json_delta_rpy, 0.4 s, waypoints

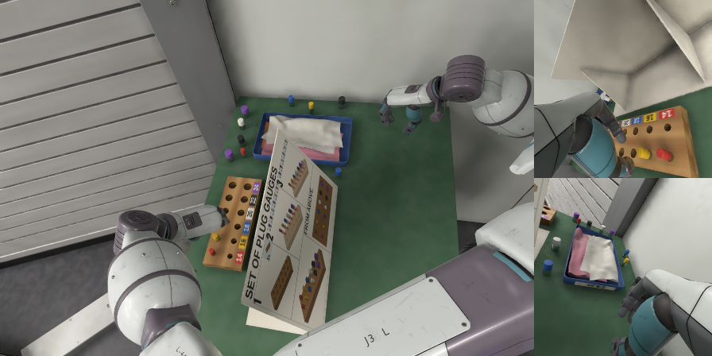R 442 -101 88, 0 -1 -100, 100 9 0, 36, tips 21 29 154, 30 86 154, 6 86 154. L 595 489 87, 31 -18 -93, 34 94 -7, 13, tips 21 -34 153, 23 -82 155, 9 -54 92. Base. Camera 122 564 945, 47 -27 -84, -68 -72 -14

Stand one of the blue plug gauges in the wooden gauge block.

{"right": {"position": {"x": 0.2, "y": -0.4, "z": -0.4}, "thumb": {"thumb_x": 0.3, "thumb_y": -0.1, "thumb_z": -0.5}, "index": {"index_x": -0.1, "index_y": 0.1, "index_z": 0.0}, "middle": {"middle_x": 0.3, "middle_y": -0.3, "middle_z": 0.0}}, "left": {"position": {"x": 80.1, "y": -123.8, "z": 14.7}, "rotation": {"roll": 1.7, "pitch": 1.1, "yaw": -4.9}, "grip": 0.12, "thumb": {"thumb_x": 0.1, "thumb_y": 1.1, "thumb_z": 0.0}, "index": {"index_x": 0.0, "index_y": -0.6, "index_z": 0.0}, "middle": {"middle_x": 0.0, "middle_y": 0.3, "middle_z": 0.2}}}
